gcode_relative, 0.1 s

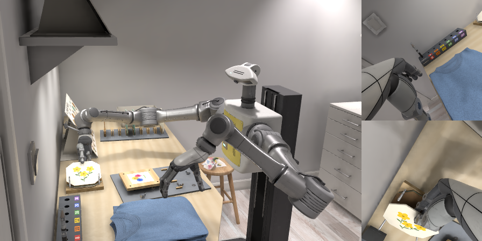R 798 -154 75, 1 95 -31, -2 -31 -95, 1, tips 17 39 135, 26 56 136, 7 57 136, -11 46 60. L 490 465 229, 0 0 -100, -100 0 0, 104, tips 9 10 133, 25 -112 135, 7 -113 135, -11 -113 131. Base. Camera 776 1434 772, -26 -92 -30, -96 26 2

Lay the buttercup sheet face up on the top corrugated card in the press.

T1 G91 G1 X0.0 Y-2.5 Z-4.4 A0.0 B0.0 C0.0 S2.4
T1 M100 (thumb) -0.3 -1.1 -0.1
T1 M100 (index) 0.2 1.0 0.2
T1 M100 (middle) 0.1 1.2 -0.3
